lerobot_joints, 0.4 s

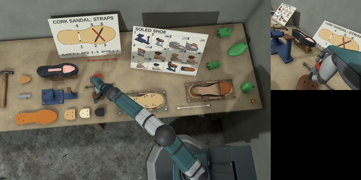R joints 47 41 77 12 30, 589 -522 84, 39 1 -92, 33 -93 13, 12, tips 17 28 106, 18 66 108, 6 44 74. Torso joints 481. Base. Camera 369 -84 1482, -2 -28 -96, -100 6 0
{"j1.pos": 47.0, "j2.pos": 41.4, "j3.pos": 77.5, "j4.pos": 12.2, "j5.pos": 29.5, "grip.pos": 13, "thumb_x.pos": 17.2, "thumb_y.pos": 27.5, "thumb_z.pos": 106.4, "index_x.pos": 17.7, "index_y.pos": 66.2, "index_z.pos": 107.7, "middle_x.pos": 6.3, "middle_y.pos": 43.7, "middle_z.pos": 74.2, "t1.pos": 481.0, "forward.pos": 0.0, "left.pos": 0.0, "turn_left.pos": 0.0}

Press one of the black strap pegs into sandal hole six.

{"j1.pos": 48.1, "j2.pos": 58.2, "j3.pos": 47.6, "j4.pos": 29.5, "j5.pos": 38.7, "grip.pos": 13, "thumb_x.pos": 17.2, "thumb_y.pos": 27.4, "thumb_z.pos": 106.4, "index_x.pos": 17.7, "index_y.pos": 66.4, "index_z.pos": 107.8, "middle_x.pos": 6.2, "middle_y.pos": 43.7, "middle_z.pos": 73.6, "t1.pos": 481.1, "forward.pos": 0.0, "left.pos": 0.0, "turn_left.pos": 0.0}
